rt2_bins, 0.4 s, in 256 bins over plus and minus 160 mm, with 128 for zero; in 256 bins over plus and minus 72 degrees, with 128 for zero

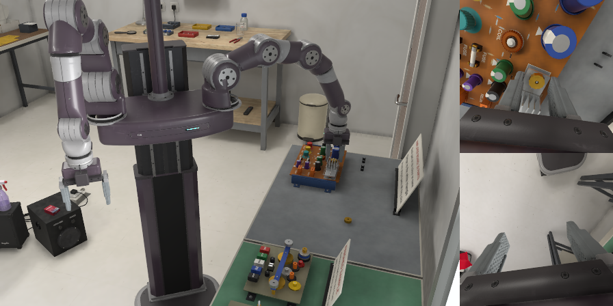R 320 -260 245, 0 0 -100, 0 100 0, 94. L 7 660 72, 0 0 -100, 37 93 0, 40. Base. Camera 1402 -136 938, -85 22 -47, 26 97 -1

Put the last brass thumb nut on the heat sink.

0 128 128 128 128 128 128 0 128 128 145 128 128 128 145 128 128 128
